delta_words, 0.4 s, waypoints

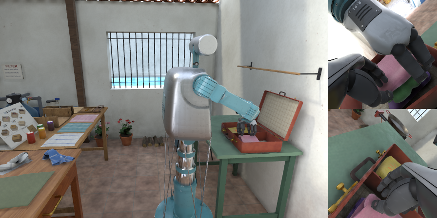R 592 588 1374, 1 100 -6, -8 6 99, 20, tips 15 32 124, 21 68 125, 4 65 125. L 670 589 1385, 0 100 -5, -8 5 100, 20, tips 16 -32 124, 21 -67 125, 4 -67 125. Base. Camera 682, 0 27 96, 100 0 0

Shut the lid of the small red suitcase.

R left 2 up 30 away 1 tipaway 3 tipleft 1 open 7t500494500i500500501m500503500 L left 1 up 31 away 10 tipaway 3 open 8t500507500i500498500m500499500 B500500500
